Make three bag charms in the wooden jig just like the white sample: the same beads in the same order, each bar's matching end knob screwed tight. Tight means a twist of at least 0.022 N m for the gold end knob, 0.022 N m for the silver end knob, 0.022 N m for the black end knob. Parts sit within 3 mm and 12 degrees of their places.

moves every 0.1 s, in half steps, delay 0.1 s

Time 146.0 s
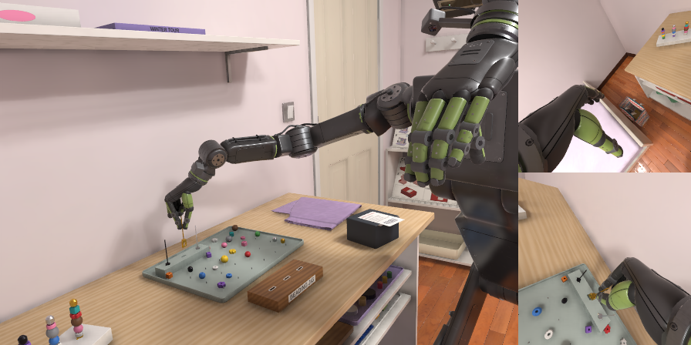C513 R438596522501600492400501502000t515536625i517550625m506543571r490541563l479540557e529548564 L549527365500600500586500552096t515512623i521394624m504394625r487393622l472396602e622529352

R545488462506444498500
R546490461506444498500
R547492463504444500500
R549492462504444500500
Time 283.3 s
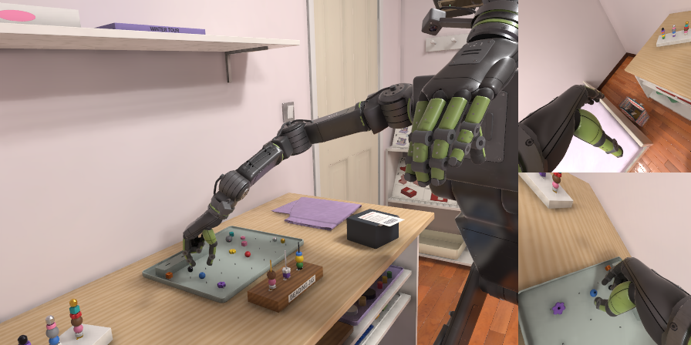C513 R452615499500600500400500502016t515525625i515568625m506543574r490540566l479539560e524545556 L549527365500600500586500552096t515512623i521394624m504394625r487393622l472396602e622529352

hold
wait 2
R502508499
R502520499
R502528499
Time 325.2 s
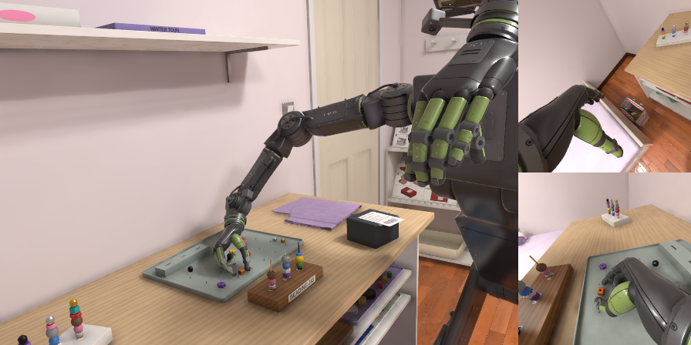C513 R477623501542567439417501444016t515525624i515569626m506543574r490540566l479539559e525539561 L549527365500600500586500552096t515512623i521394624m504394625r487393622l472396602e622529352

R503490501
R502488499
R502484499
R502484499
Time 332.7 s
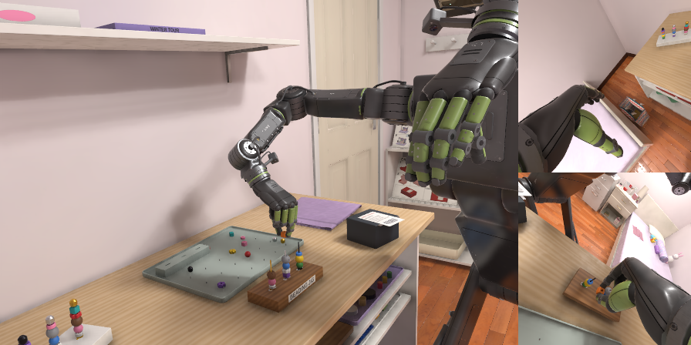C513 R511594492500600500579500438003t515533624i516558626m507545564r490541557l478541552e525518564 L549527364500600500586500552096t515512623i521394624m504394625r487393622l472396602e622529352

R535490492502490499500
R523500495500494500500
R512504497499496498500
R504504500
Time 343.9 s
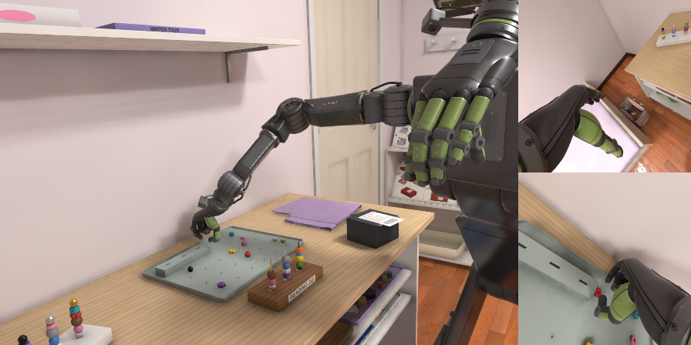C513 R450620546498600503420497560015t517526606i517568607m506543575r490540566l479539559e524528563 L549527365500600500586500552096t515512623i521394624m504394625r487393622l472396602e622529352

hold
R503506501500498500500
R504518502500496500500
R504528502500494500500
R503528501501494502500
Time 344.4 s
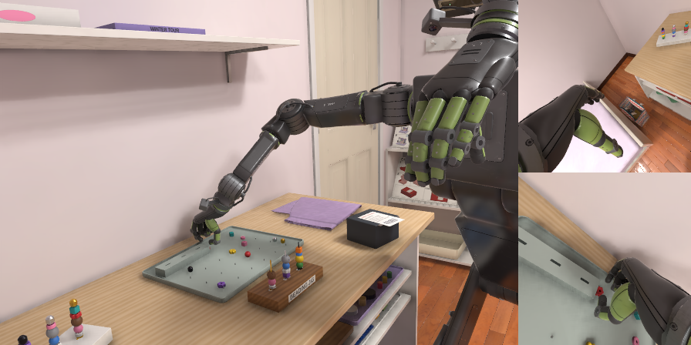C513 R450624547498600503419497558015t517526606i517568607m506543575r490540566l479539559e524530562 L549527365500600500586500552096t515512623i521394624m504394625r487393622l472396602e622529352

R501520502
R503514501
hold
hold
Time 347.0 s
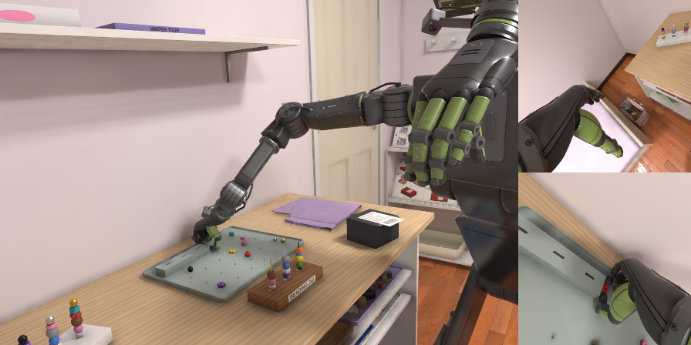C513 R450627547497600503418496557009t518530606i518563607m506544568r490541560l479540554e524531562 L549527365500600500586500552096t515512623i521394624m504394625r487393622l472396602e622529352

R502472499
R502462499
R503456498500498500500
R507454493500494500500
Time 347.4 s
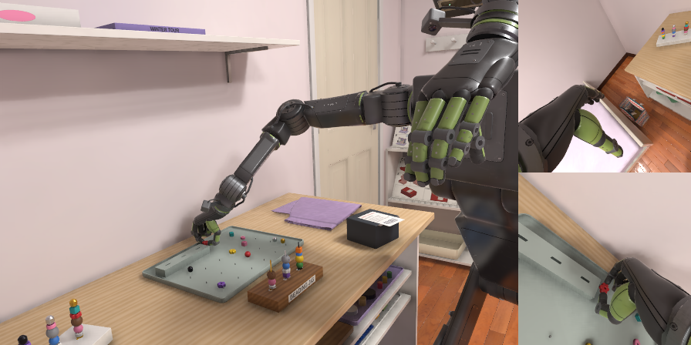C513 R450621547497600503418496557009t518530606i518563607m506544568r490541560l479540554e525528565 L549527365500600500586500552096t515512623i521394624m504394625r487393622l472396602e622529352

R512456485500490500500
R522460464500482500500
R534464445500476500500
R546466428500474500500
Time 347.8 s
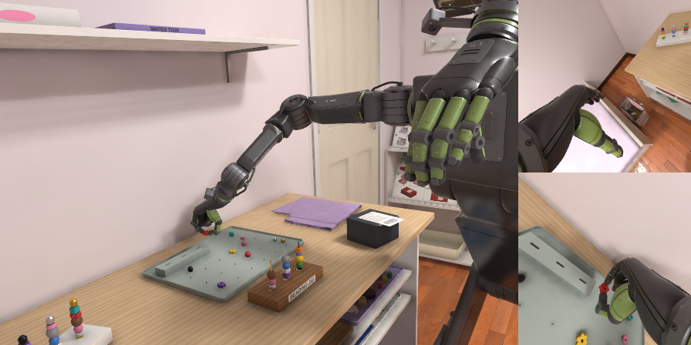C513 R453613541497600503412496548009t518530606i518563607m506544568r490541560l479540554e529526570 L549527365500600500586500552096t515512623i521394624m504394625r487393622l472396602e622529352

R554466413499474498500
R559468403499474498500e496490498
R563470398500474500500e489488490
R564470393500474500500i500497499r500501500e484490482
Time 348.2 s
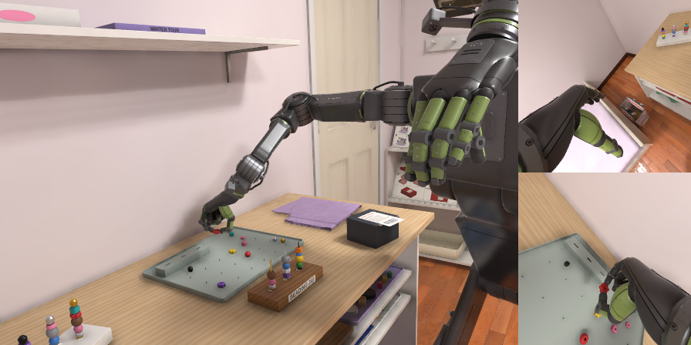C513 R466606520497600502404496528009t518530606i518563607m506544568r490541560l479540554e529523570 L549527365500600500586500552096t515512623i521394624m504394625r487393622l472396602e622529352

R564470393500474500500t500502499i501495499m500500499r500501499e479490471
R565472394500474500500m500500498e473490461
R565474394499474498500t500501499i500496499
R565474394499474498500i500497499m500499500
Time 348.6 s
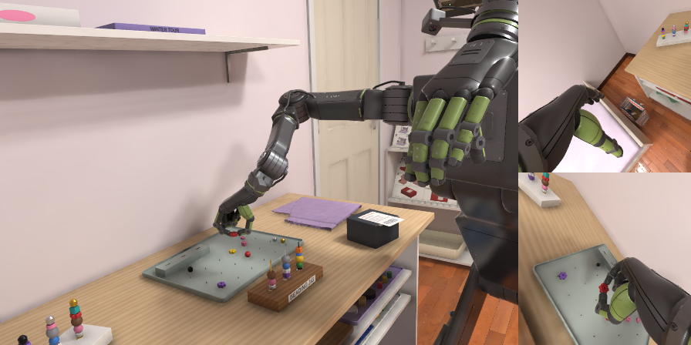C513 R478601500496600502401496511008t518530606i518563608m506544567r490541560l479540554e524521563 L549527364500600500586500552096t515512623i521394624m504394625r487393622l472396602e622529352

R565476397500474500500m500500501
R560482405500474500500r500500501l500500501
R550486418500476500500e473488443
R540494436499478498500
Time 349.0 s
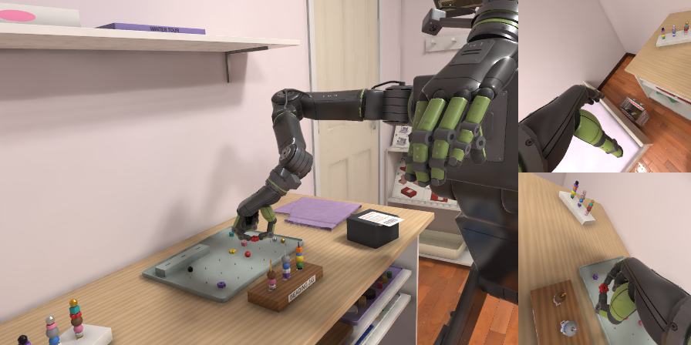C513 R491596479496600501400496492008t518530606i518563608m506544567r490541560l479540554e518520551 L549527364500600500586500552096t515512623i521394624m504394625r487393622l472396602e622529352

R531500452499478498500
R521506473500484500500
R510506486500490500500
R504506495500494500500
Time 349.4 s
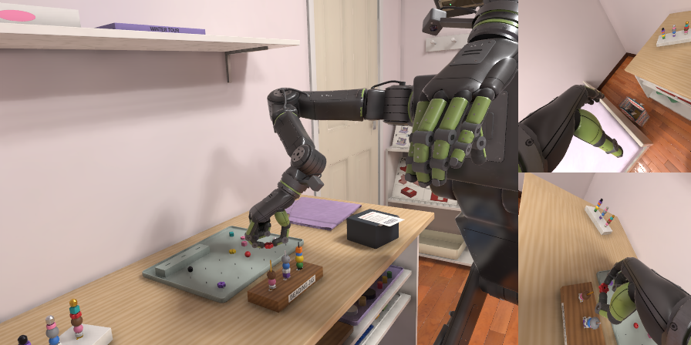C513 R497597470496600501402497479008t518530606i518563608m506544567r490541561l479540555e516520546 L549527364500600500586500552096t515512623i521394624m504394625r487393622l472396602e622529352

hold
hold
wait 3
R502500503
hold
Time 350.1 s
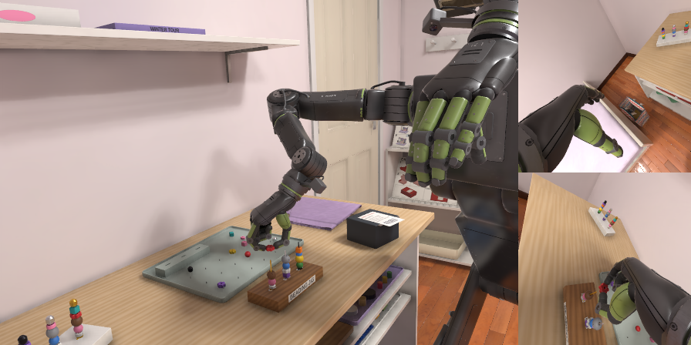C513 R497598469496600501403497477008t518530606i518563608m506544567r490541561l479541555e516520546 L549527364500600500586500552096t515512623i521394624m504394625r487393622l472396602e622529352

hold
hold
R503500501
R503504501
R503508501
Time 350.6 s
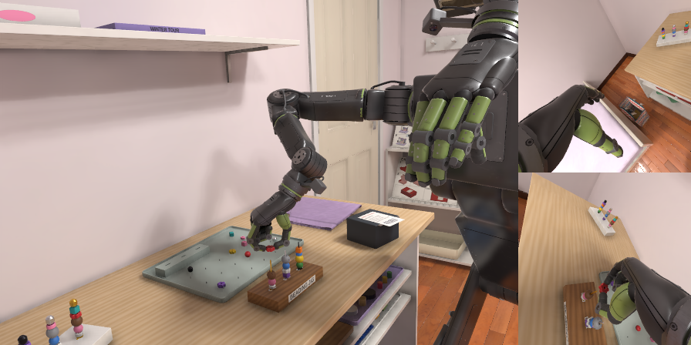C513 R497599469496600501403497477008t518530606i518563608m506544567r490541561l479541555e516521546 L549527364500600500586500552096t515512623i521394624m504394625r487393622l472396602e622529352

R501510502
R503508501
R503508501
R503508501
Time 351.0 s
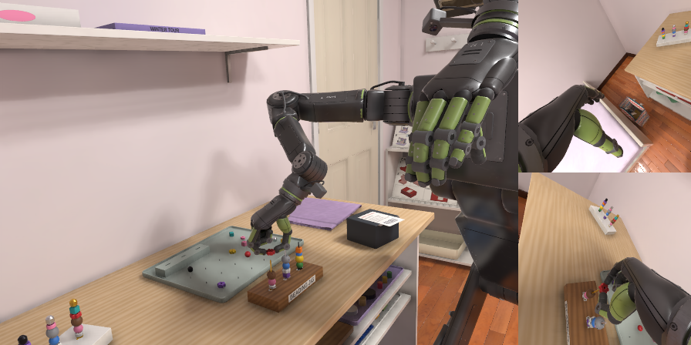C513 R497601469496600501403497477008t518530606i518563608m506544567r490541561l479541555e516522545 L549527364500600500586500552096t515512623i521394624m504394625r487393622l472396602e622529352

R503510501
R502510499
R502508499
R501508502498500501500
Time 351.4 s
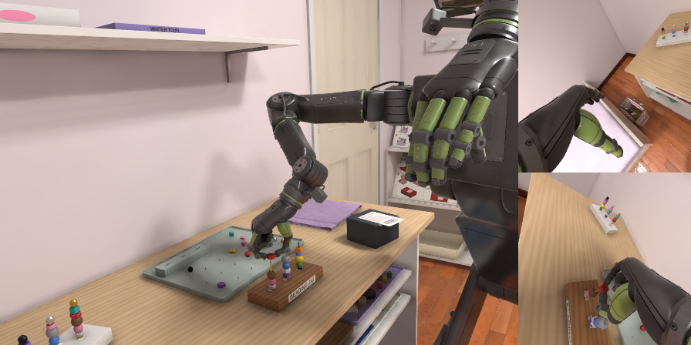C513 R497603469497600501403497477008t518530606i518563608m506544567r490541561l479540555e515523544 L549527364500600500586500552096t515512623i521394624m504394625r487393622l472396602e622529352

R501508502
R501508502
R503508501
R503510501
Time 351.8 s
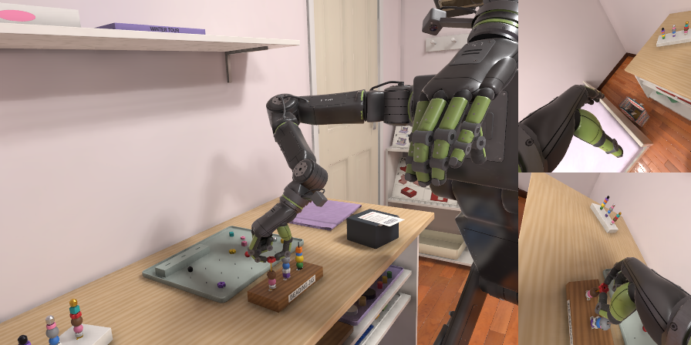C513 R497606469496600500403496477008t518530606i518563608m506544567r490541561l479541555e515524544 L549527364500600500586500552096t515512623i521394624m504394625r487393622l472396602e622529352

R501508502
R501508502
R503508501
R503508501
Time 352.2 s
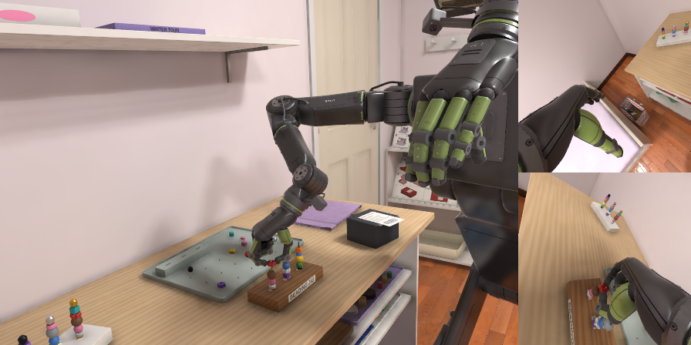C513 R497608469496600500403496477008t518530606i518563608m506544567r490541561l479541555e515526544 L549527364500600500586500552096t515512623i521394624m504394625r487393622l472396602e622529352

hold
hold
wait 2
Ri500498499
R500496500t500499500i500499500
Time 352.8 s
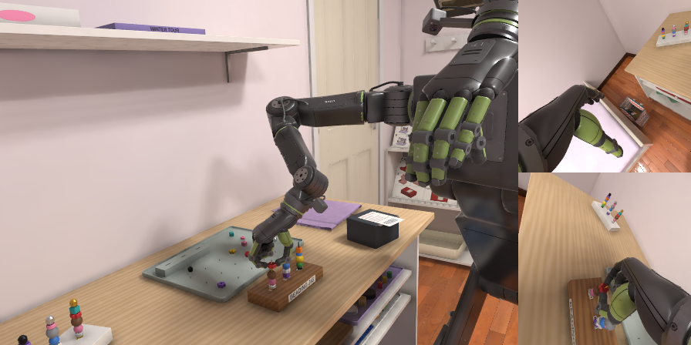C513 R497609469496600500403496477008t518530606i518563608m506544567r490541561l479541555e515526544 L549527364500600500586500552096t515512623i521394624m504394625r487393622l472396602e622529352

Rt500498500i500502500
Rt500495501i500504500
R503498501t499496500i499505500
Ri499504500m500500501r500500501
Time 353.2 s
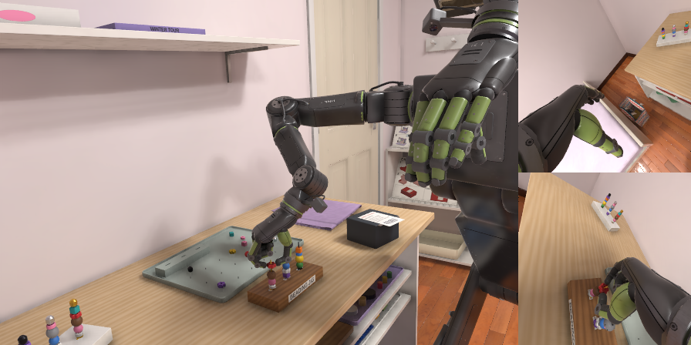C513 R497608469496600500403496477013t518527607i518566608m506544567r490541561l479541555e515526544 L549527364500600500586500552096t515512623i521394624m504394625r487393622l472396602e622529352

Rm500499504r500500502l500500502
Ri500501499m500499505
Rm500500505r500500502
R501496502r500500502l500500502
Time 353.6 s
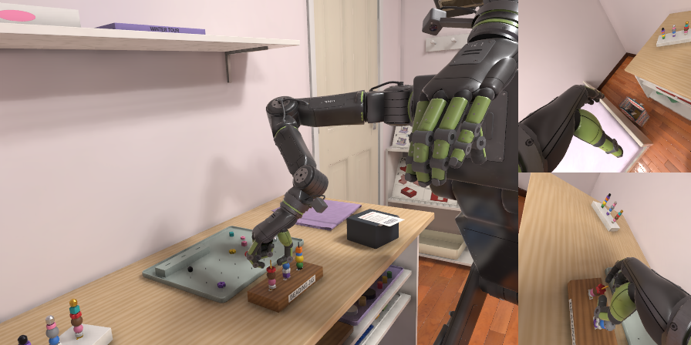C513 R497608469496600500403496477016t517525606i517569608m506543572r490541562l478540556e515526544 L549527364500600500586500552096t515512623i521394624m504394625r487393622l472396602e622529352

R501492502
R503486501m500500501r499500502
R501476502l500499501
R502464506r500499501
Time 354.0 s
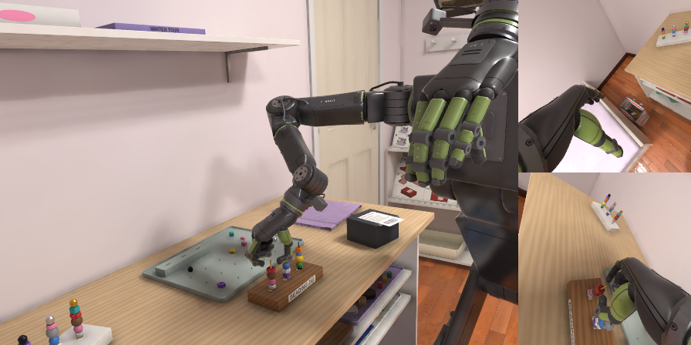C513 R497607469496600500403496477016t517525606i517569608m506544574r490541565l478540558e515525544 L549527364500600500586500552096t515512623i521394624m504394625r487393622l472396602e622529352

R497460525500506500500r500499501
R490466559500514500500l501499501
R484482591499526498500e531490568
R480500614500540500500e535496570
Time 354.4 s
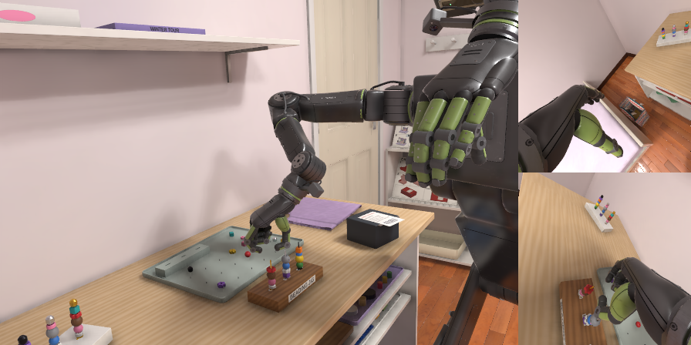C513 R495600478496600500401496484016t517525606i517569608m506544574r490540566l479539559e520522555 L549527364500600500586500552096t515512623i521394624m504394625r487393622l472396602e622529352

R477512624500548500500
R477520628500548500500
R477524628502548499500
R478524625502548499500
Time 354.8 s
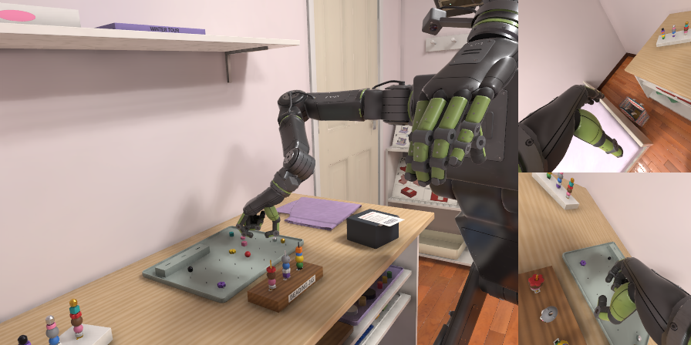C513 R490603504497600501402497518016t517525606i517569608m506544574r490540566l479539560e529524570 L549527365500600500586500552096t515512623i521394624m504394625r487393622l472396602e622529352

R477524624500550500500
R477524624501550502500
R477526624501548502500
R478528625500548500500
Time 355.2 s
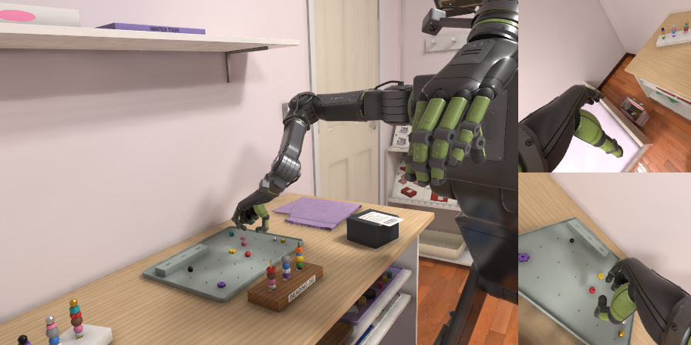C513 R485609531497600502415497552016t517525606i517569608m506544574r490540566l479539560e538525579 L549527365500600500586500552096t515512623i521394624m504394625r487393622l472396602e622529352

R480528617500548500500
R482528602501548502500
R487526580503546501500
R490522559502542499500
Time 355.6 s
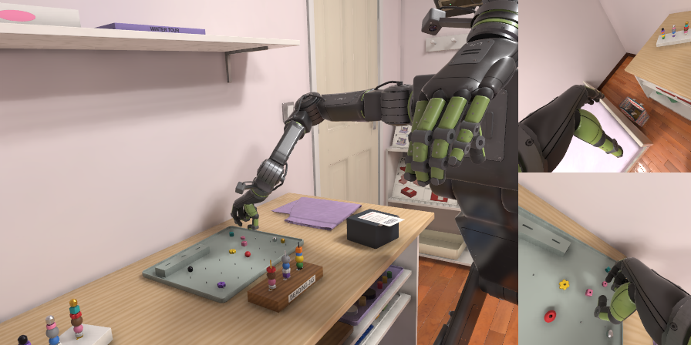C513 R480615555498600503439497579016t517525606i517569608m506544574r490540566l479539560e540526581 L549527365500600500586500552096t515512623i521394624m504394625r487393622l472396602e622529352

R493518538500534500500
R498514520501524502500
R501510509501514502500
R502504503500506500500
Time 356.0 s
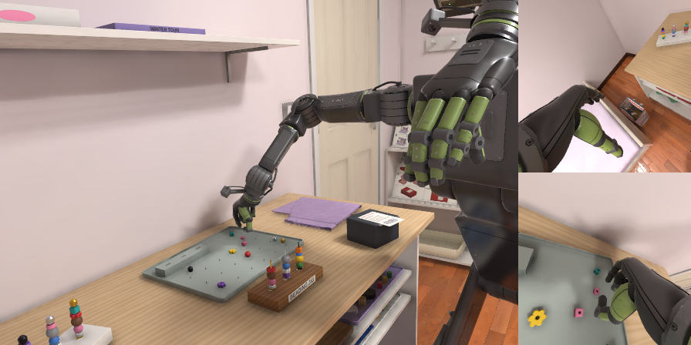C513 R478620563499600504458496591016t517525606i517569608m506544574r490540566l479539560e537527578 L549527365500600500586500552096t515512623i521394624m504394625r487393622l472396602e622529352

hold
hold
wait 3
R502496496
hold
